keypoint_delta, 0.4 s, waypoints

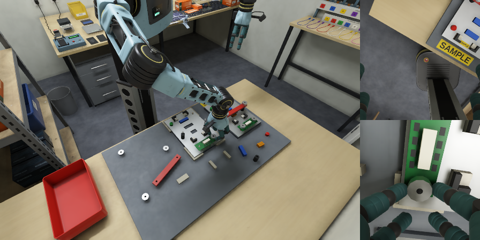R 159 653 500, 6 100 6, -70 0 72, 23, tips 18 -20 131, 19 20 132, -19 17 131, -19 -17 131. L 283 402 878, 0 100 0, -42 0 -91, 112, tips 19 66 131, 19 -66 131, -19 -66 131, -19 66 131. Base. Camera 716, -1 75 66, 100 1 0

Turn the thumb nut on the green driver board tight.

R500501500500500500500500500t500499500i500499500m500492500r500508500 L500500500
